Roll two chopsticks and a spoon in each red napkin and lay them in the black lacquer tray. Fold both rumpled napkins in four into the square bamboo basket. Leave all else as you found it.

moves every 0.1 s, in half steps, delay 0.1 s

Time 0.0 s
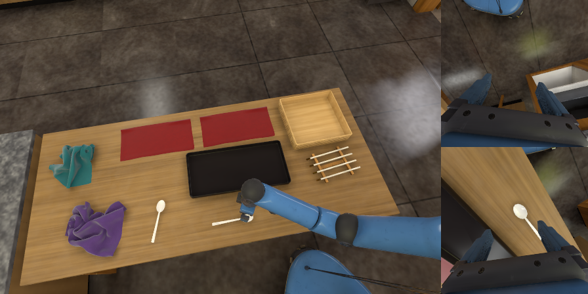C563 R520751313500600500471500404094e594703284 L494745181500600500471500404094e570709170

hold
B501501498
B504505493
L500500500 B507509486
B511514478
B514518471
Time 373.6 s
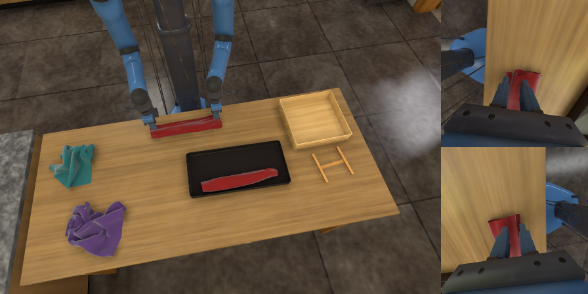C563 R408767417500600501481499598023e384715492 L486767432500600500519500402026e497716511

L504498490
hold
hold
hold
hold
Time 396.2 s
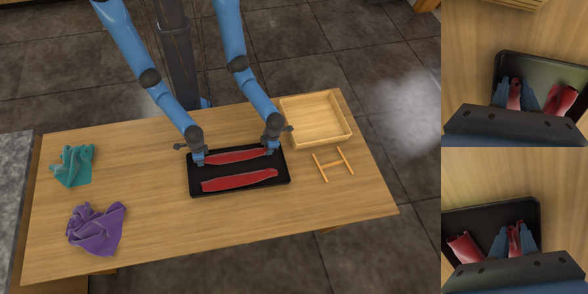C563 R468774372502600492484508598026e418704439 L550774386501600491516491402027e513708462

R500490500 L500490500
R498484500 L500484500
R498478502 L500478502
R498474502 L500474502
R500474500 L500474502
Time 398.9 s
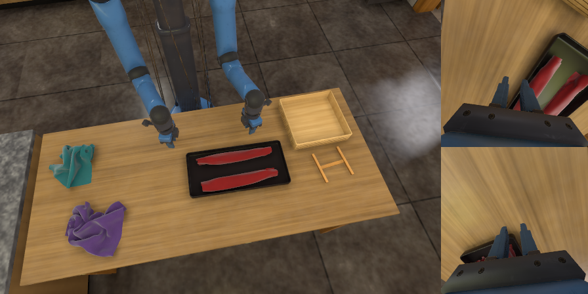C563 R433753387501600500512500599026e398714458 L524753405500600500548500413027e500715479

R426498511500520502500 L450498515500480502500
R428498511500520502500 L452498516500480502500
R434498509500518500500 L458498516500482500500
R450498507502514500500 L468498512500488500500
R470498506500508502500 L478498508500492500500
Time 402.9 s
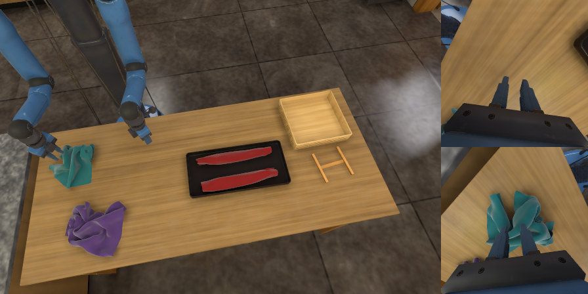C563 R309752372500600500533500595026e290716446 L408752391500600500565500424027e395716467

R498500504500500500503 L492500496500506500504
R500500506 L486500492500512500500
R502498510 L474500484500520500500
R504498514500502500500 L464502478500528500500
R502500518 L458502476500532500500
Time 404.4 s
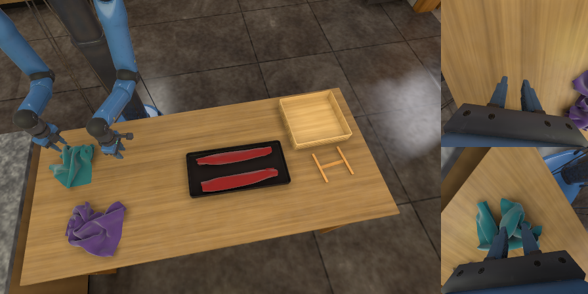C563 R310752384500600500536500593029e287717457 L378754373500600500489500401031e389712450

R502498518 L456500474500534500500
R502500518 L456502474500534500500
R502500518500502500500 L456502474500536500500
R502500516 L458504476500536502500
R504502516 L458506478500534502500
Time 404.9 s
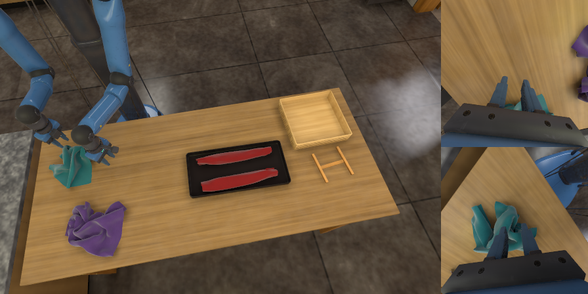C563 R311752389500600500538500593029e286717461 L366755366500600500457501410031e384709442

R504502514500502500500 L460508480498534500500
R504502512 L462510482498534500500
R504504512502502500500 L462510482500534500500
R506504512 L462510482500534500500
R506502512500502500500 L462510482500536502500
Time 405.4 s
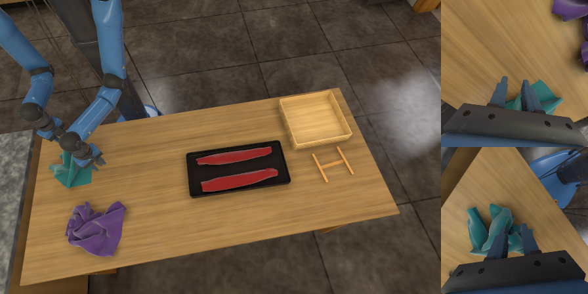C563 R312753392500600500539500592029e285716464 L355758360501600500430500429031e379705436

R504502512 L462510482500536502500
R504502514500502498500 L462510482500534500500
R504504514 L460510482498534500500
R504504512500502500500 L462508482498534500500
R504502510 L462510482500534500500
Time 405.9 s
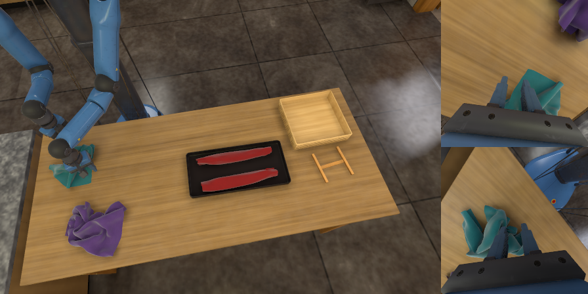C563 R313754395500600500540500591029e284716466 L345761355500600500412500453031e375701430

R506502512500502500500 L462512482500534502500
R506502512500502500500 L464514484500532502500
R504502510500502500500 L470522488500526500500
R502500506 L478532490498518500500
R500500504 L488532496498510500500
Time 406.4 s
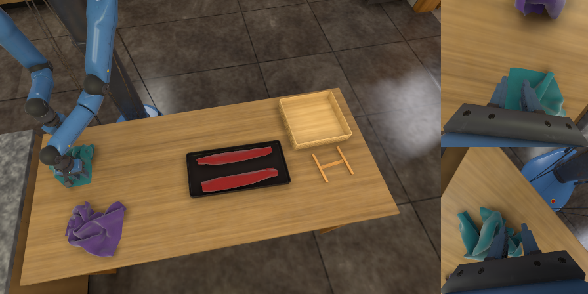C563 R314755398500600500542500591029e282716469 L336767351500600500402500481031e368693422

L496526498
L498514500
hold
hold
hold
hold
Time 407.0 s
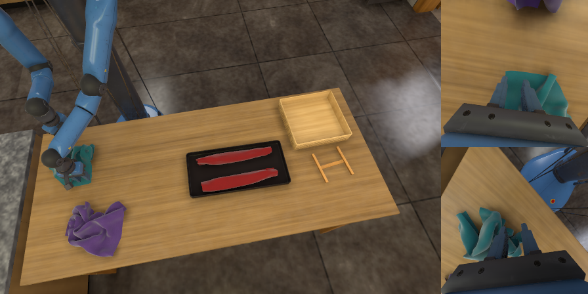C563 R314755398500600500542500591029e282716469 L335770351500600500402500483031e367692421

L502504498
L502508498
L504512498
L504516498
L502518498
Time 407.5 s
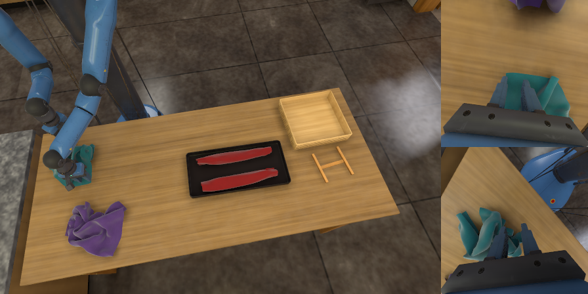C563 R314755398500600500542500591029e282716469 L335773350500600500402500483031e367691420

L502514498
L500508498
L500506500
hold
hold
L500502502502500500497
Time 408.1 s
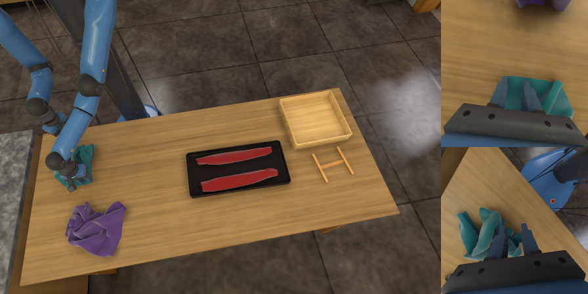C563 R314755398500600500542500591029e282716469 L336775350500600500402500483031e366689418

hold
L500502500500500500500
hold
L502502502500500500497
hold
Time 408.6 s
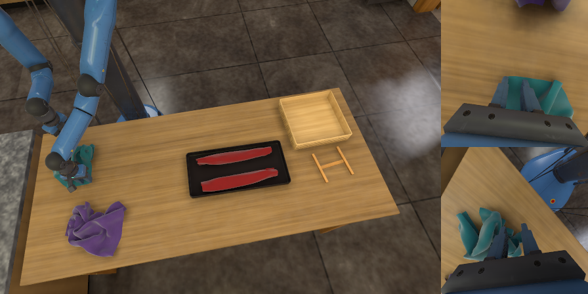C563 R314755398500600500542500591029e282716469 L336775350500600500401500483025e366689418

L500502502500500500497
hold
L500502502500500500497
hold
L500502500500500500497
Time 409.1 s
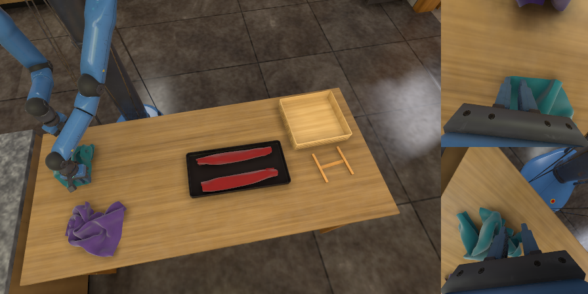C563 R314755398500600500542500591029e282716469 L336775350500600500401500483019e366690419

hold
L502502500502500500497
hold
L500502502500500500497
L500502502
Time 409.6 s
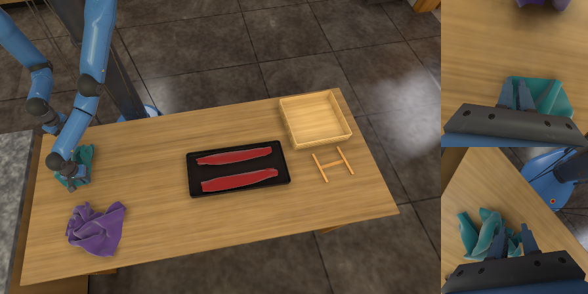C563 R314755398500600500542500591029e282716469 L336775350500600500401500483014e366689418

L500502502500500500497
hold
L500502500500500500497
hold
hold
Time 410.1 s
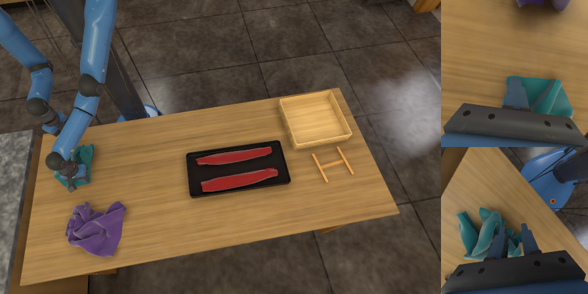C563 R314755398500600500542500591029e282716469 L336775350500600500401500483000e366689418

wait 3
L502500502
L502496502500500502500
L500492500500500506500
L500488498498500508500
L502488500
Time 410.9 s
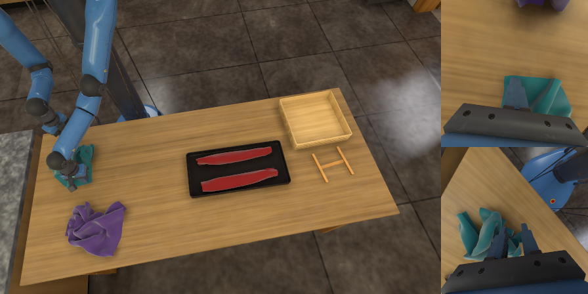C563 R314755398500600500542500591029e282716469 L336774350496600499402496483000e368692420

L500492502500500504500
hold
hold
L500500500
hold
hold
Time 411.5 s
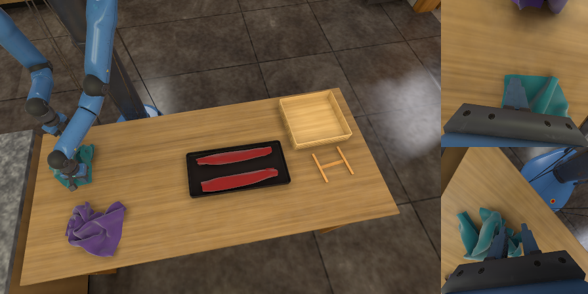C563 R314755398500600500542500591029e282716469 L336773350495600499402494483000e369693421

hold
hold
L502498502
hold
hold
L500500500
hold
L500500500500500500534
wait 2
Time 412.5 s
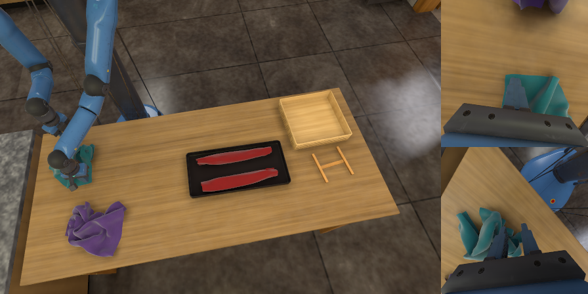C563 R314755398500600500542500591029e282716469 L336773350495600499402494483000e369693422

hold
hold
hold
L502500500
hold
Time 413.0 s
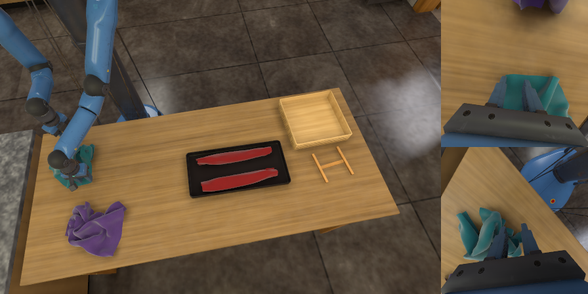C563 R314755398500600500542500591029e282716469 L336773350495600499402494483034e369693422

hold
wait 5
L500502500
L500506500
L500510500
L500510500
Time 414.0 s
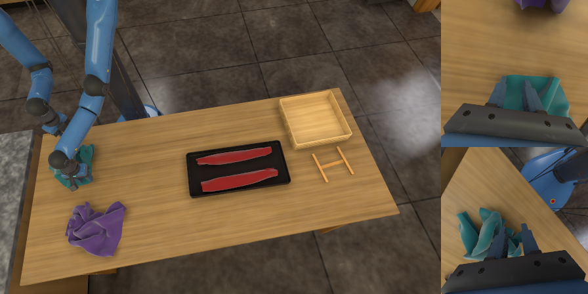C563 R314755398500600500542500591029e282716469 L336774350495600499402495483034e369693421

L500508500
L500506500
L500506502
hold
hold
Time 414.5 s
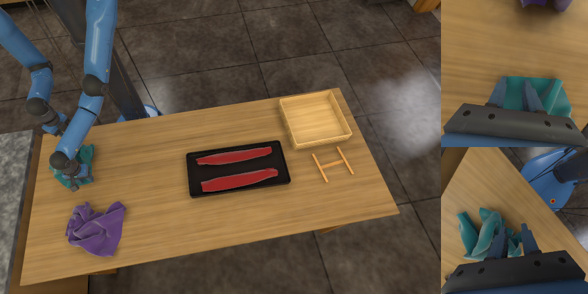C563 R314755399500600500542500591029e282716469 L336775350495600499402495483034e369692421

L500506502500500500497
hold
hold
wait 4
L500506500500500500497
hold
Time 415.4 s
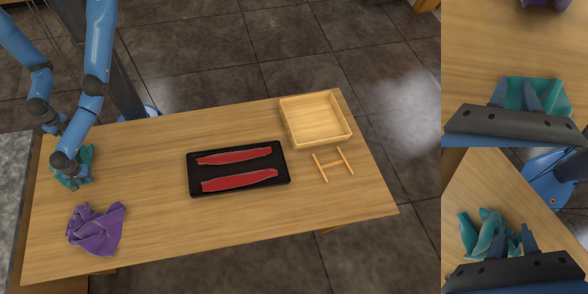C563 R314755398500600500542500591029e282716469 L336775350495600499402495483028e369692421

L500506502500500502497
hold
L500506502502500500497
hold
L500506500500500502497
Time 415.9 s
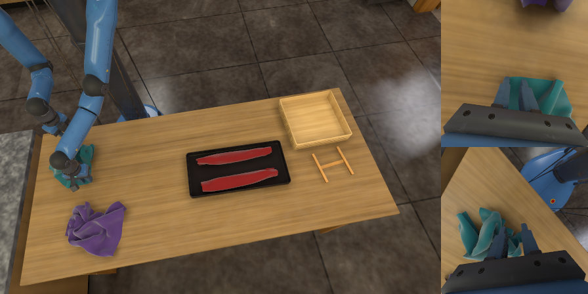C563 R314755398500600500542500591029e282716469 L336775350495600499402495483022e369692420

hold
L500506502500500500497
hold
L500506502500500500497
hold
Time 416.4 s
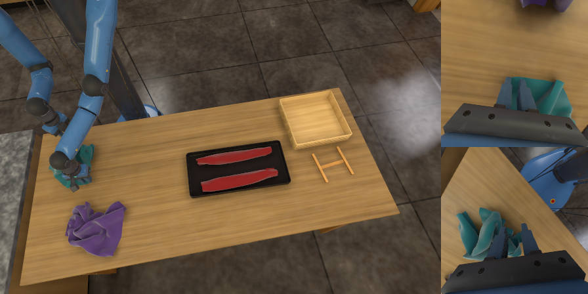C563 R314755398500600500542500591029e282716469 L336775350495600499402495483013e369692421

L500504502500500500497
hold
L500504502500500502497
hold
L500504502502500500497
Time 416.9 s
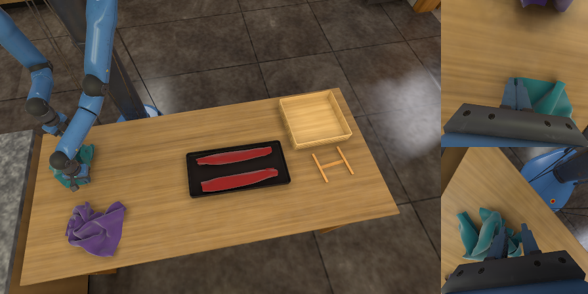C563 R314755398500600500542500591029e282716469 L336775350495600499402494483005e369693421

hold
L500504500500500500500
hold
hold
L498502502
L498498502500500498500
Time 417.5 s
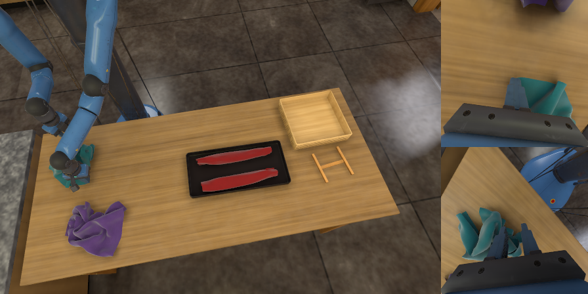C563 R314755398500600500542500591029e282716469 L336775350495600499402495483000e369692421

L498490500500500496500
L496484500500500496500
L496484500502500496500
L500490500
hold
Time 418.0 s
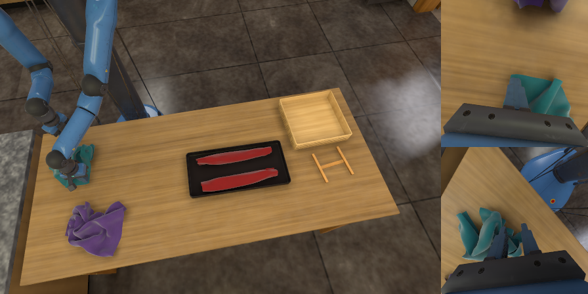C563 R314755398500600500542500591029e282716469 L336773350498600500401498483000e368692421

hold
hold
L496498500500500500540
L492496500500500498540
L488494500500500498540
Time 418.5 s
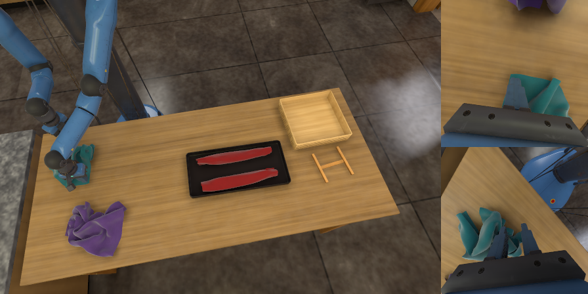C563 R314755398500600500542500591029e282716469 L335772350498600500401498483000e368692420

L486494500500500498534
L488494500
L492494500
hold
hold
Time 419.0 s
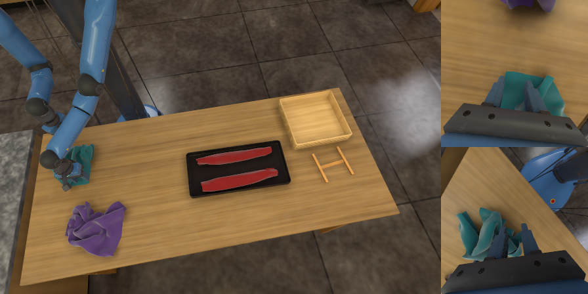C563 R314755398500600500542500591029e282716469 L332771350499600500401499483042e365690419

L500500500
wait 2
L498502500
L498506500
L496508498
L496512498
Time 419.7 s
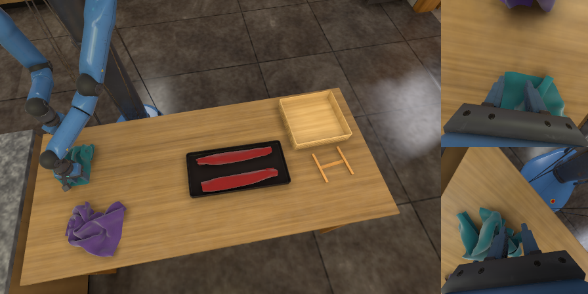C563 R314755398500600500542500591029e282716469 L332772350500600500401500483042e365688418

L496512498
L498512498
L498510498
L498508498
L500506500
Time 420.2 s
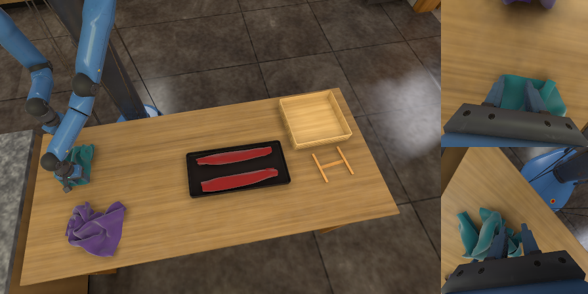C563 R314755398500600500542500591029e282716469 L331775349499600500401499483042e363684415

L500504500
hold
hold
hold
L500504502500500500497
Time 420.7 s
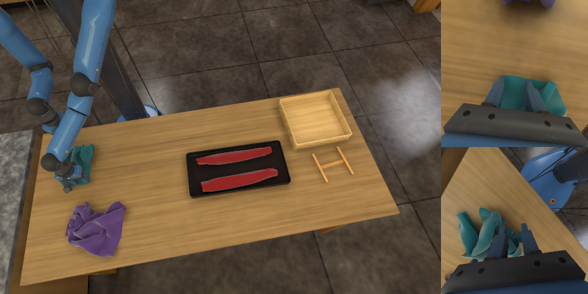C563 R314755398500600500542500591029e282716469 L331775349500600500401500483042e363684414

L502504502500500500508
hold
hold
L500504502500500500497
hold
